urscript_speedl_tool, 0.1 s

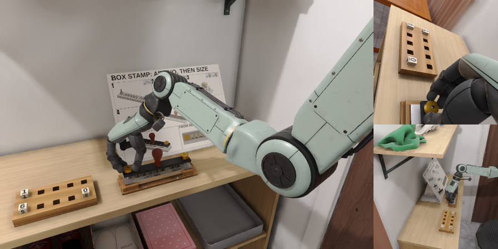R -154 441 611, 2 100 -1, -99 2 12, 17, tips 19 38 148, 31 75 150, 7 73 148, -13 51 67. Camera 508, 1 45 89, 100 -3 0

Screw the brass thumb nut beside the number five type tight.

speedl(in_tool([-0.001, -0.005, -0.001, 0.01, 0.00, 1.18]), a=5)
rq_move(250)
set_thumb([0.000, 0.000, 0.000])
set_index([0.004, 0.012, 0.007])
set_middle([0.000, 0.000, 0.000])
set_ring([0.000, 0.000, 0.000])
